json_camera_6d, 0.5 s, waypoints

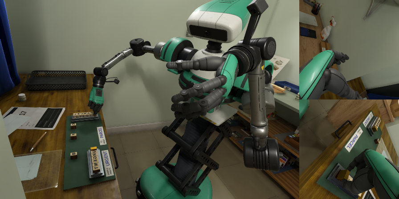R -310 63 1019, -46 74 49, 32 66 -68, 12, tips 15 26 124, 15 62 125, 7 45 63, -10 42 56, -22 42 51. L 48 -35 345, -99 12 9, -1 -66 75, 96, tips 15 12 123, 21 -106 124, 4 -106 125, -13 -107 122, -28 -104 102. Base. Camera 1364, 12 -89 -45
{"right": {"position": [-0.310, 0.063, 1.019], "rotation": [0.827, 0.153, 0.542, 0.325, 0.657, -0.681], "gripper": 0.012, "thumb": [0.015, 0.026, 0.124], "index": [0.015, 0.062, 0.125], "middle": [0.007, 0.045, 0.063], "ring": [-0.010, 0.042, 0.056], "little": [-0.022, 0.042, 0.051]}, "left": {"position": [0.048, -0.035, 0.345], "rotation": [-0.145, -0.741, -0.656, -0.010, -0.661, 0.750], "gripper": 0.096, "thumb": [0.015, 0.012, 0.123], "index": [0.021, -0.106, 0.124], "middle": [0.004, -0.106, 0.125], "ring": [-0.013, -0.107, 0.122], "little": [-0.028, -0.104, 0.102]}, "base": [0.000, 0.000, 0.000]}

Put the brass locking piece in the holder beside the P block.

{"right": {"position": [-0.311, 0.066, 1.026], "rotation": [0.848, 0.191, 0.495, 0.360, 0.479, -0.801], "gripper": 0.000, "thumb": [0.016, 0.041, 0.121], "index": [0.017, 0.048, 0.121], "middle": [0.007, 0.045, 0.063], "ring": [-0.011, 0.042, 0.056], "little": [-0.021, 0.041, 0.051]}, "left": {"position": [0.048, -0.035, 0.345], "rotation": [-0.145, -0.741, -0.656, -0.010, -0.662, 0.750], "gripper": 0.096, "thumb": [0.015, 0.012, 0.123], "index": [0.021, -0.106, 0.124], "middle": [0.004, -0.106, 0.125], "ring": [-0.013, -0.107, 0.122], "little": [-0.028, -0.104, 0.102]}, "base": [0.000, 0.000, 0.000]}
